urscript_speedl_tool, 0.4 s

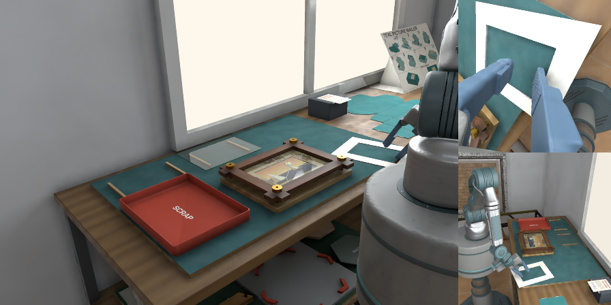R 487 528 1127, -41 85 34, 65 53 -54, 34. Base. Camera 557, -2 40 91, 100 6 0

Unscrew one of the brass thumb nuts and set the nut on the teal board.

speedl(in_tool([0.003, 0.056, -0.036, 0.00, 0.00, 0.00]), a=5)
rq_move(159)
set_base([0.000, 0.000, 0.000])
